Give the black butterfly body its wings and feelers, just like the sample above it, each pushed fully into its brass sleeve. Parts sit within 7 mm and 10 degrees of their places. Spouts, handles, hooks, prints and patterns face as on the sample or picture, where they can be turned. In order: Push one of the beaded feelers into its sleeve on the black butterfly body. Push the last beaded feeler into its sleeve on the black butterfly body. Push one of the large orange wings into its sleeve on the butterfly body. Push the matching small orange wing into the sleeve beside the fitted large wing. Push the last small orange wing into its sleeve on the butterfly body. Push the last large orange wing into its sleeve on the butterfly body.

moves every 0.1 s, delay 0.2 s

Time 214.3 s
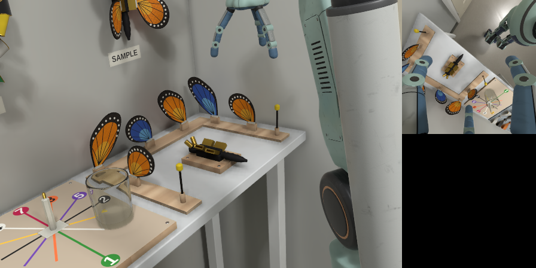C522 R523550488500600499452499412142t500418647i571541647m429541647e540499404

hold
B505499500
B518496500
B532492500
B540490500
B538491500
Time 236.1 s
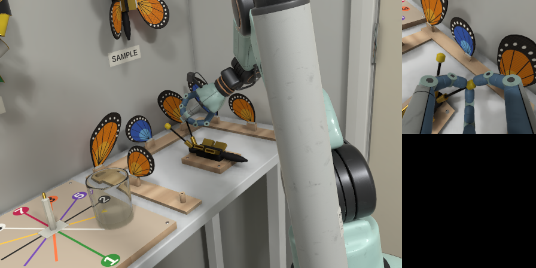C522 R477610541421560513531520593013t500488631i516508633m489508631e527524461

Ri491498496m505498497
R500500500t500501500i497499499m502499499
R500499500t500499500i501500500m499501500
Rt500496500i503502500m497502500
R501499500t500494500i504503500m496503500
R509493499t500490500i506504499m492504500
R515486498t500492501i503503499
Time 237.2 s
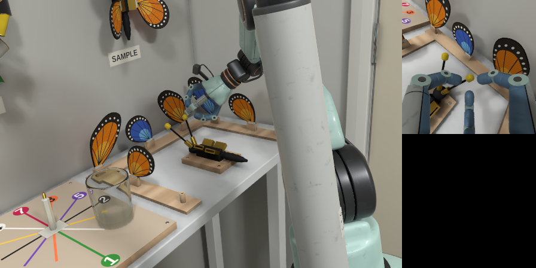C522 R482602541421560513531520593031t500477632i521512633m480512632e529520457

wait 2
Rt500498502i502501502m498501502
Rt500486510i512507510m487507510
Rt500467516i531518516m469518516
Rt500455513i544525512m456526512
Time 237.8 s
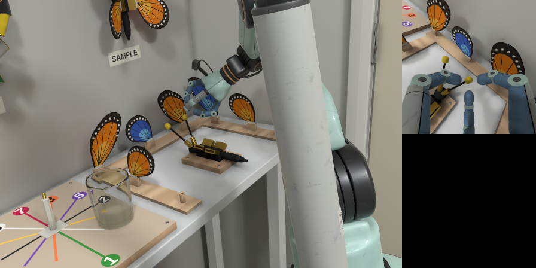C522 R481601541421560513531520593033t500475634i521513634m479512634e529520457

Rt500458505i539523504m460523504
Rt500472499
Rt500485498
hold
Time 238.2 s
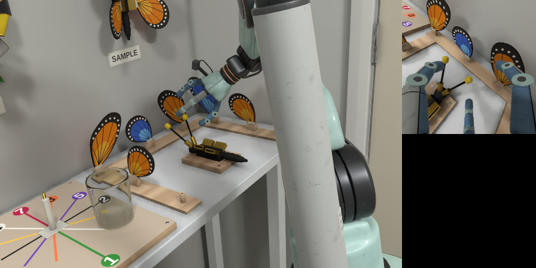C522 R481601541421560513531520593132t500428649i565538648m435538648e529520457

hold
R498497496500500498500t500512499i490493500m511494500
R496494493499500495500m511494500
R494492490499499493500t500511499i490494500m510494500
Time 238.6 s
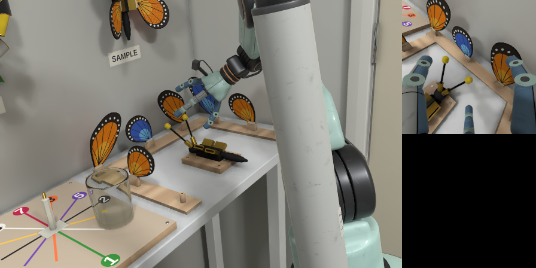C522 R481601540422561513531519593142t500420647i568540647m431540647e529519456

R491490488499498492500t500507499i491495499m509495499
R488488486499498491500t500506500i490495500m510494500
R485487485500498490500t500506500i490494500m510494500
R482487485500498489500t500506500i489494500m511494500
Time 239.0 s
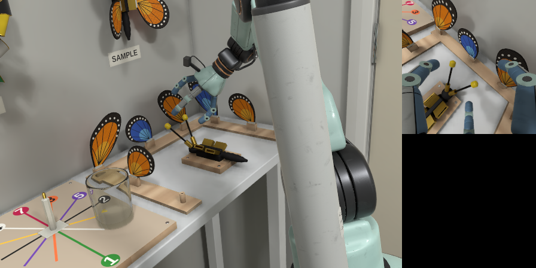C522 R477597535429570511531517593113t500434646i555532646m445532647e526515450

R479487486500498489500t500507500i490494500m510494500
R477488488501498490500t500508500i490494500m510494500
R475489488501498490500t500508500i490494500m510494500
R473490489502498490500t500509500i490494500m510494500
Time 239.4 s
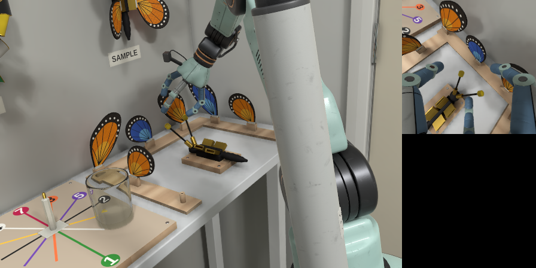C522 R469592529441580509530512595089t500442646i543525647m457525647e521511443

R472491489502497491500t500509500i490494500m510494500
R472492489503497491500t500510500i490494500m511494500
R472493490503498492500t500512500i489494500m511494500
R472493489504499492500t500512500i489494500m511494500
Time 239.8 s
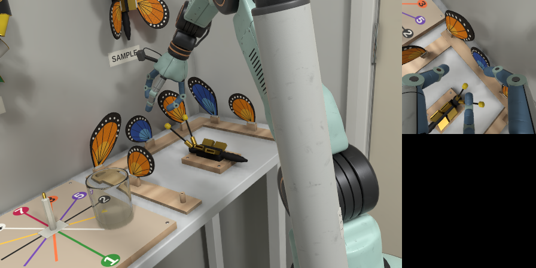C522 R458588524453588510528504596065t500453646i532518647m468518647e516510439

R472494489504498492500t500512500i489494500m510494500
R473495488504498493500t500512500i495497500m505497500
R473496487504499493500t500512500i496497500m505497500
R473496486504499493500t500511500
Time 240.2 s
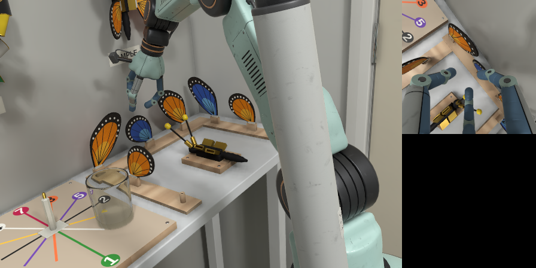C522 R446586519463592514525495597037t500468647i520512647m479512647e510511436

R473498484504498492500t500502499i494496498m506496498
R474500483504498492500t500504500i499500500m501500500
R475501483504499492500t500502499i496498498m503498498
R476503483504499492500t500507498i494497497m506497497
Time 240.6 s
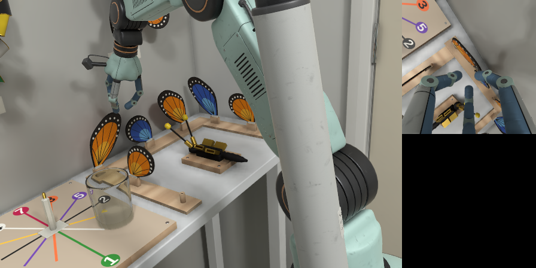C522 R434585512474595519522486597026t500476646i517509646m484509646e504512433

R476506481504499492500t500501500i499500500m500500499
R477509481505500492500t500500501i503502501m497502501
R479512481505500491500i505503502
R480515482504499490500
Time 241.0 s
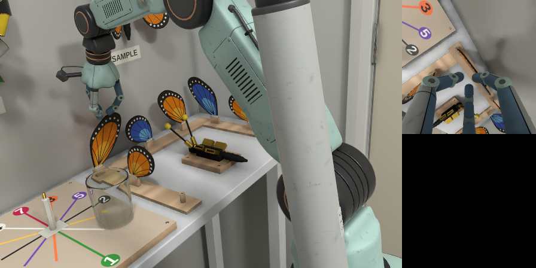C522 R424587505486596525519477596021t500479646i515509645m485509645e497515431

R482517484504500491500
R484520486504500491500m499500501
R486523488504500491500
R488526492505500491500
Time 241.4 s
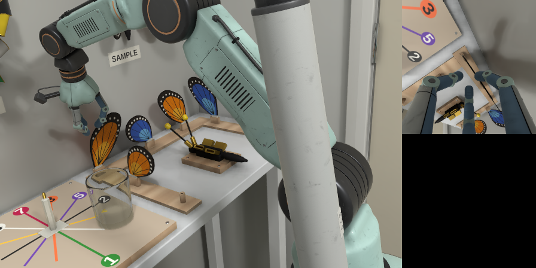C522 R417595498500595531515469594026t500479647i518511646m482510646e488520430

R491527495504500491500
R494525500504500491500
R497523504504501493500
R500519506503501495500
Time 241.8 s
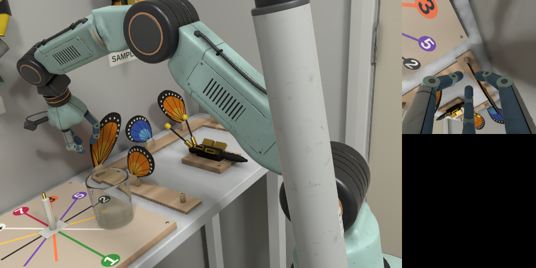C522 R413606496513592537510461592026t500479647i518511646m482510647e479529430

R501514507502500496500
R501507504501500498500
hold
R500500500
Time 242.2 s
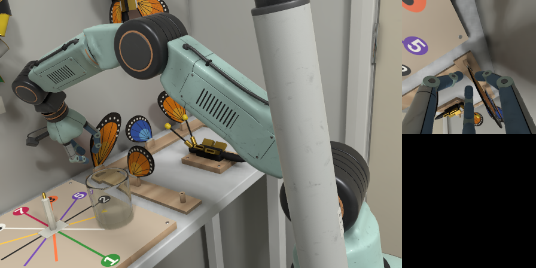C522 R414612498519590540508458590026t500479647i518511646m482510647e475534432

hold
R501501501
R504502506500500499500
R508504512t500505500i497498500m505497500
R510505515
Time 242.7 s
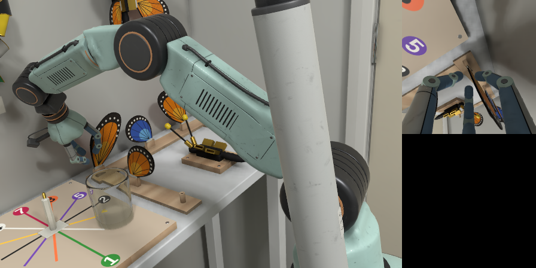C522 R414612499519590540508458590026t500479647i518511646m482510647e476534432

R509504513t500505500i496498500m505497500
R505502507t500505500i496498500m505497499
R502501503t500505500i496498500m505497499
R500500501t500505500i496498500m505497500
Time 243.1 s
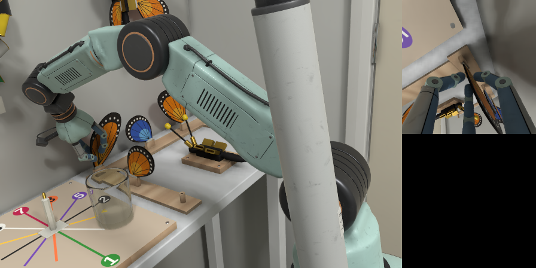C522 R418614504519590540508458590017t500484647i515509646m486508647e477534435

Rt500505500i496498500m504498500
R499500500t500505500i496498500m504498500
Rt500505500i496497500m505498500
Rt500505500i501500500m505498500
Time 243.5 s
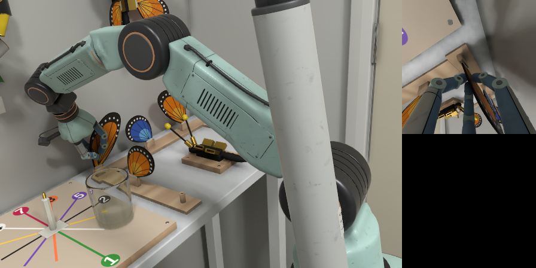C522 R418614505519590540508458590006t500490647i511507647m491505647e477534435

R500499500t500504498i495496497m505498497
R500493501t500510494i486491491m512493491
R500485501t500516489i478487485m520488484
R501480501t500517488i477486483m521488483
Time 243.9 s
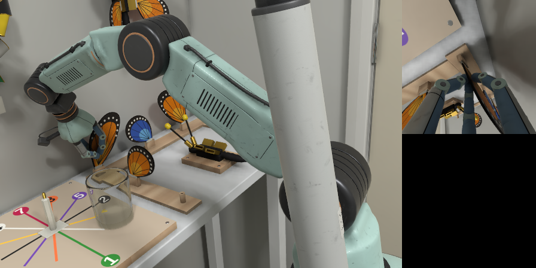C522 R418614504519590540508458590003t500492647i511507647m494504647e477534435

R501480500t500516489
R501487500t500516490i478487484
hold
Rm520489485
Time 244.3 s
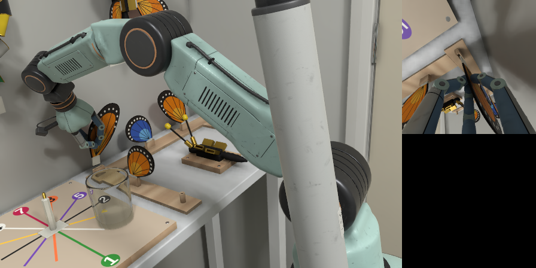C522 R418606505519590540508458590000t500494645i509505646m495503645e478532434

hold
R501499500499499500500
R509492502498496502500
R519485503497492505500
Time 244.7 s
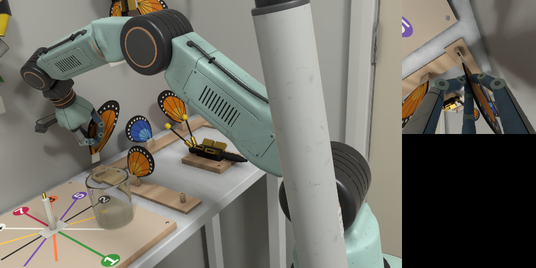C522 R418605505519590540507458591000t500494645i509506646m495503645e478532434

R528482505495488507500
R534483508494485508500
R536486510494484508500
R536488511495484508500
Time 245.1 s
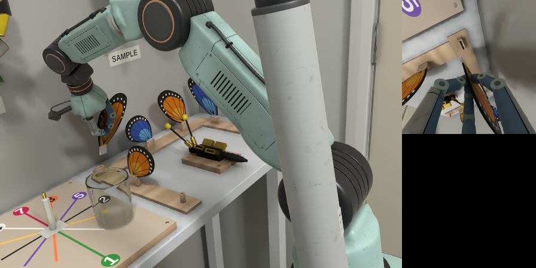C522 R429599507504593536495464593000t500494645i509506646m495503645e492519432

R537490512495484509500
R538491514495484509500
R538492515496485509500
R538493515496485509500
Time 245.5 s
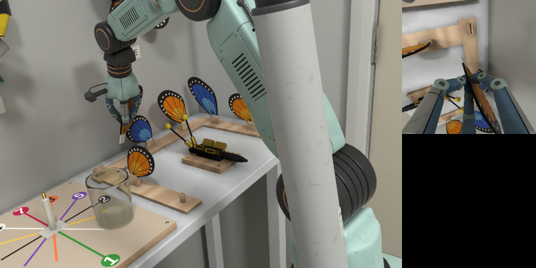C522 R444594512483595527478469592000t500494645i509506646m495503645e507509430

R538495514497484510500
R538496513499484510500
R537498512499484510500
R536500511499484510500
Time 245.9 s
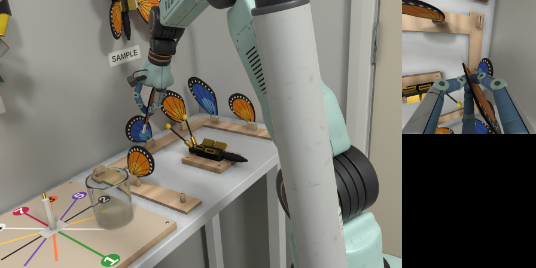C522 R460591518464591518462468587000t500494645i509506646m495503645e516506431

R535503511500485511500
R534505510501485512500
R536507511501485512500
R536509513501486512500
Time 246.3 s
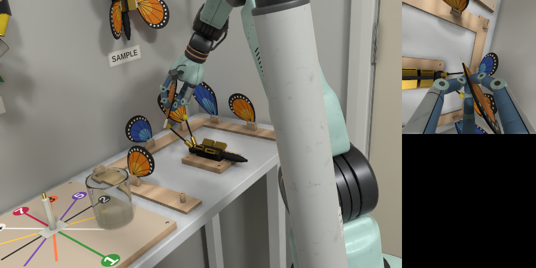C522 R475592523445584507449460576000t500494645i509506646m495503645e523508438

R535512516501486512500
R535515518502486512500
R535519519502486513500
R534521518503486513500
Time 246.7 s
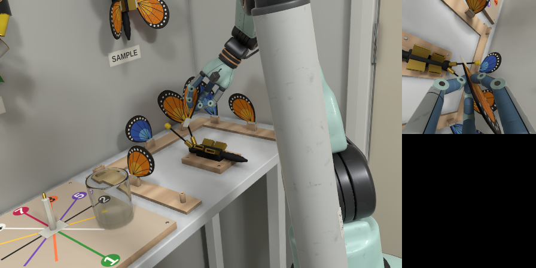C522 R490596529431572496443449564000t500494645i509506646m495503645e531515452

R528523515503488513500
R521524511502489512500
R512520506502491509500
R506515502501493507500
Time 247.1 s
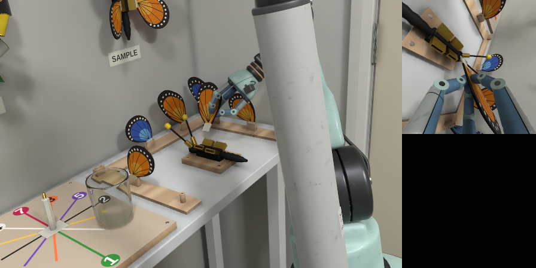C522 R502605535420558484443435551000t500494645i509506646m495503645e540531468

R502508500
R500503500501499501500
hold
hold
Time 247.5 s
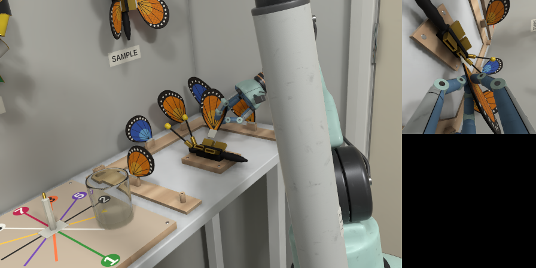C522 R504609536418553479444431546000t500494645i509506646m495503645e542536472

R499501499
R499502498
R498503497
R498503496
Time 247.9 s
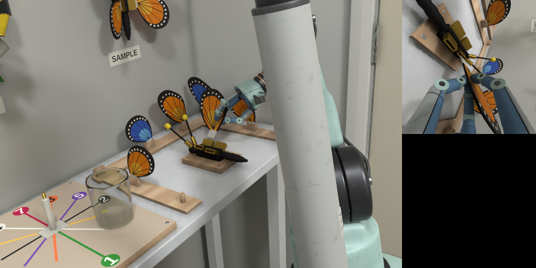C522 R504610535418553479444431546000t500494645i509506646m495503645e542536472

R497504496
R496505496
R496505496
R497505496
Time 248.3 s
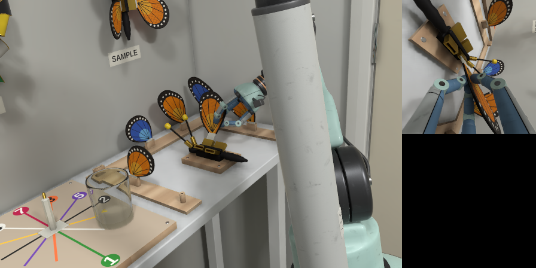C522 R502612533418553480444431546000t500494645i509506646m495503645e541535472

R497505496
R497505495
R497504496
R497504496
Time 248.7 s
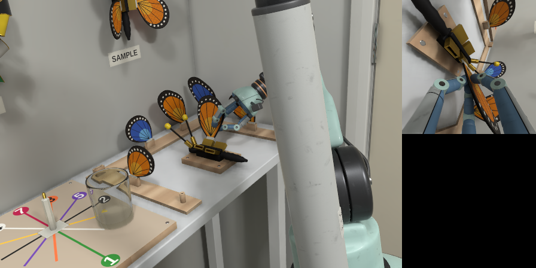C522 R501614532418553480444431546000t500494645i509506646m495503645e540535471

R497503497i479487485
R497503498
R497503498
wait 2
R499501499t500508495i489492493m511494493
R500500501t500499500i499500500m501500500
R500500501t500498500i502501500m498501500
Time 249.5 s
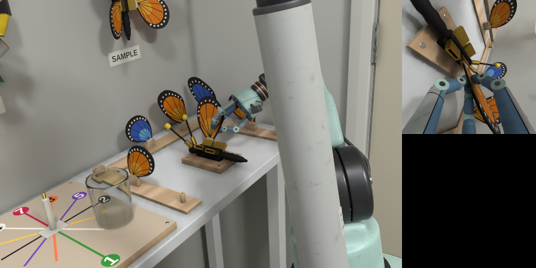C522 R501614531418553480444431546000t500494645i509507646m494503645e540534471

Rt500496500i503502500m497502500
Rt500490500i509504500m491506500
R501500500t500489501i511505500m490506501
R509498495500501498500t500491501i507503501m491506501
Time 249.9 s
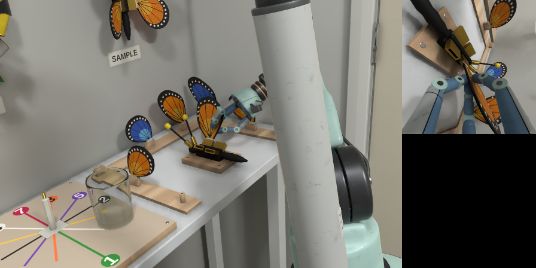C522 R501614531418553479444431546008t500489646i512509646m491505646e540535471

R518497489499501496500t500495501i502500501
R524495483497505496500t500498500i499499500
R524493479495509497500
R515489475492512499500
